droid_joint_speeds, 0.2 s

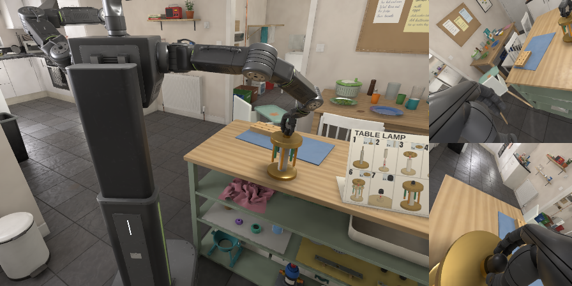R joints 83 123 -119 73 -32 59 77, 129 -656 1041, 0 -1 -100, 91 42 -1, 27, tips 12 20 104, 20 59 106, 6 59 105, -8 34 55, -18 33 50. L joints 129 50 -113 106 124 -55 -13, 480 122 1332, -1 -2 -100, -46 89 -1, 37, tips 12 -14 105, 19 -64 105, 5 -64 105, -8 -34 55, -18 -33 50. Torso joints 901. Base. Camera -842 -379 1476, 89 4 -45, 4 -100 -1

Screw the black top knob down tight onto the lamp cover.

[0.04, -0.42, -0.14, -0.53, -0.07, 0.77, -0.92, 0.79, 0.000, 0.017, 0.000, 0.000, -0.024, 0.002, 0.000, -0.018, 0.000, 0.000, 0.000, 0.000, 0.000, 0.000, 0.000, 0.00, 0.01, 0.00, 0.01, 0.00, 0.00, 0.00, 0.54, 0.000, 0.000, 0.000, 0.000, 0.000, 0.000, 0.000, 0.000, 0.000, 0.000, 0.000, 0.000, 0.000, 0.000, 0.000, -0.001, 0.000, 0.000, 0.00]
